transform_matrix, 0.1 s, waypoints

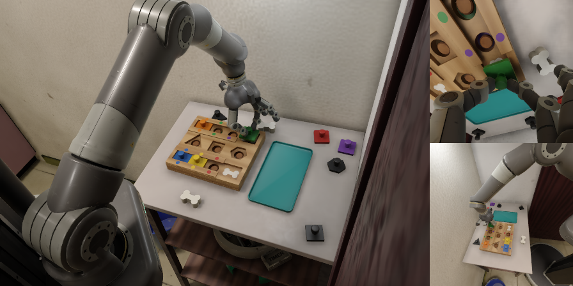R 550 391 83, 7 -20 -98, 96 26 2, 15, tips 0 -21 175, 30 95 176, 0 18 177, -30 95 176. Base. Camera 234 -392 914, 16 67 -72, 93 -36 -12
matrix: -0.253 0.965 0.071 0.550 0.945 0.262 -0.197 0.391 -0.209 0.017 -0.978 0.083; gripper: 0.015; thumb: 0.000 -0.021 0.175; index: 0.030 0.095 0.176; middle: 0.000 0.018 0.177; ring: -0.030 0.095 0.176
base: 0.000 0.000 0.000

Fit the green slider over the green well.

matrix: -0.287 0.956 0.059 0.551 0.930 0.293 -0.222 0.393 -0.230 -0.009 -0.973 0.071; gripper: 0.001; thumb: 0.000 -0.007 0.170; middle: 0.000 -0.004 0.168; ring: -0.030 0.096 0.176
